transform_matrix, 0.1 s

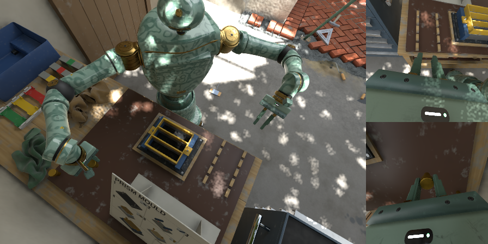R 530 -468 121, 1 -1 -100, 71 -70 1, 31. L 543 250 161, 42 -60 -68, -82 -57 -1, 24. Base. Camera 743 -165 815, -40 13 -91, 25 97 3
right matrix: 0.705 0.709 0.008 0.530 0.709 -0.705 -0.012 -0.468 -0.003 0.015 -1.000 0.121; gripper: 0.031
left matrix: 0.386 -0.822 0.419 0.543 -0.565 -0.569 -0.597 0.250 0.729 -0.007 -0.684 0.161; gripper: 0.024
base: 0.000 0.000 0.000

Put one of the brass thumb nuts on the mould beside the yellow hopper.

right matrix: 0.705 0.709 0.002 0.506 0.709 -0.705 -0.004 -0.419 -0.001 0.004 -1.000 0.127; gripper: 0.000
left matrix: 0.386 -0.822 0.420 0.543 -0.565 -0.570 -0.596 0.250 0.729 -0.007 -0.684 0.161
